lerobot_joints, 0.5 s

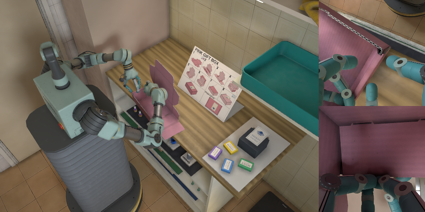R joints 37 17 -45 91 87 -63 -79, 532 79 877, 23 84 -49, -77 46 44, 0, tips 0 -1 137, -4 8 145, -10 -2 147. L joints 51 34 -53 106 113 -111 55, 455 102 883, -5 -39 -92, -77 60 -21, 46, tips 0 31 146, 27 -16 146, -27 -16 146. Torso joints 387. Base. Camera -184 -1024 2191, 38 53 -76, 77 -63 -5
{"right_j1.pos": 36.9, "right_j2.pos": 16.8, "right_j3.pos": -45.0, "right_j4.pos": 91.2, "right_j5.pos": 87.3, "right_j6.pos": -62.6, "right_j7.pos": -79.4, "right_grip.pos": 0, "right_thumb_x.pos": 0.0, "right_thumb_y.pos": -1.1, "right_thumb_z.pos": 136.6, "right_index_x.pos": -3.8, "right_index_y.pos": 8.1, "right_index_z.pos": 145.3, "right_middle_x.pos": -10.2, "right_middle_y.pos": -2.2, "right_middle_z.pos": 146.7, "left_j1.pos": 50.8, "left_j2.pos": 34.2, "left_j3.pos": -52.8, "left_j4.pos": 106.1, "left_j5.pos": 112.5, "left_j6.pos": -110.9, "left_j7.pos": 55.4, "left_grip.pos": 33, "left_thumb_x.pos": 0.0, "left_thumb_y.pos": 31.4, "left_thumb_z.pos": 146.2, "left_index_x.pos": 26.8, "left_index_y.pos": -15.8, "left_index_z.pos": 146.1, "left_middle_x.pos": -26.6, "left_middle_y.pos": -15.6, "left_middle_z.pos": 146.2, "t1.pos": 386.7, "forward.pos": 0.0, "left.pos": 0.0, "turn_left.pos": 0.0}

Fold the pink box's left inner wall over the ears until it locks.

{"right_j1.pos": 36.5, "right_j2.pos": 16.7, "right_j3.pos": -45.3, "right_j4.pos": 90.2, "right_j5.pos": 87.0, "right_j6.pos": -62.8, "right_j7.pos": -80.1, "right_grip.pos": 0, "right_thumb_x.pos": 0.0, "right_thumb_y.pos": -13.0, "right_thumb_z.pos": 144.5, "right_index_x.pos": -5.8, "right_index_y.pos": -2.8, "right_index_z.pos": 142.0, "right_middle_x.pos": 0.9, "right_middle_y.pos": -0.3, "right_middle_z.pos": 142.6, "left_j1.pos": 57.0, "left_j2.pos": 30.0, "left_j3.pos": -63.5, "left_j4.pos": 106.0, "left_j5.pos": 109.5, "left_j6.pos": -117.8, "left_j7.pos": 66.9, "left_grip.pos": 33, "left_thumb_x.pos": 0.0, "left_thumb_y.pos": 31.4, "left_thumb_z.pos": 146.2, "left_index_x.pos": 27.2, "left_index_y.pos": -16.1, "left_index_z.pos": 146.2, "left_middle_x.pos": -26.8, "left_middle_y.pos": -16.0, "left_middle_z.pos": 146.3, "t1.pos": 386.3, "forward.pos": 0.0, "left.pos": 0.1, "turn_left.pos": 0.0}
